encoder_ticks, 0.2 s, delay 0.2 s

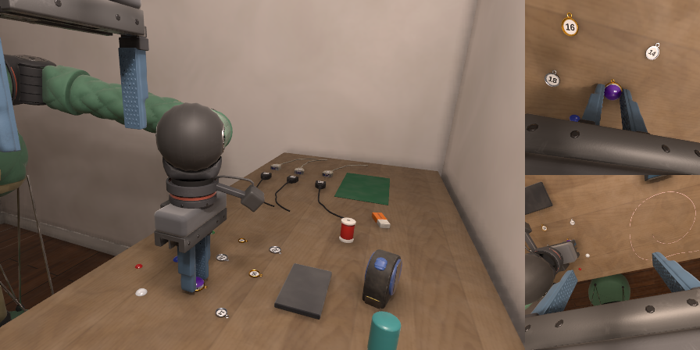R joints 87 38 -62 88 86 -116 49, 855 -237 262, 0 0 -100, 0 -100 0, 110. L joints 78 15 -77 81 77 -98 64, 855 -81 16, 0 0 -100, 0 -100 0, 24. Torso joints 523. Camera 1090 -427 301, -35 89 -29, 93 37 4
3035,2479,1344,3053,3023,732,2601,110,2938,2221,1176,2971,2920,934,2773,24,523

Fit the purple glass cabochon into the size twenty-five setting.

3035,2479,1344,3053,3023,732,2601,110,2938,2221,1176,2972,2920,933,2773,39,523
